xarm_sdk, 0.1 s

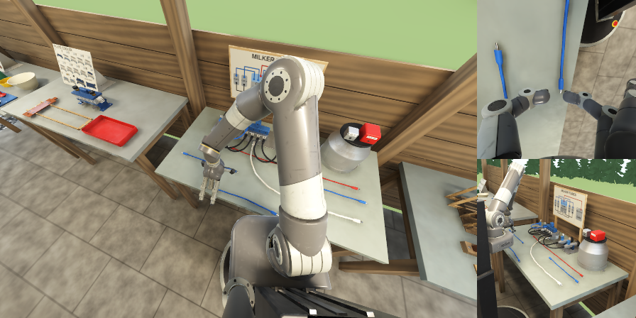R 388 289 80, -6 1 -100, -96 28 6, 21, tips 0 -24 158, 30 124 157, 0 21 160, -30 125 157. Base. Head 2 56. Camera 11 160 863, 56 2 -83, 3 -100 0
arm.set_servo_cartesian([388.4, 288.9, 79.9, 176.3, -0.2, -106.6])
arm.set_gripper_position(120)
arm.move_thumb(0.0, -23.6, 157.6)
arm.move_index(30.3, 124.3, 157.3)
arm.move_middle(0.0, 21.2, 160.3)
arm.move_ring(-30.3, 124.9, 156.6)
base.move(0.0, 0.0, 0.0)
head.move(2.0, 56.0)

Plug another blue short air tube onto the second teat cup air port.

arm.set_servo_cartesian([373.6, 296.1, 53.4, 176.1, 0.3, -104.7])
arm.move_thumb(0.0, -23.8, 157.6)
arm.move_index(30.3, 123.9, 157.6)
arm.move_middle(0.0, 21.2, 160.2)
arm.move_ring(-30.3, 124.2, 157.4)
head.move(2.0, 55.9)
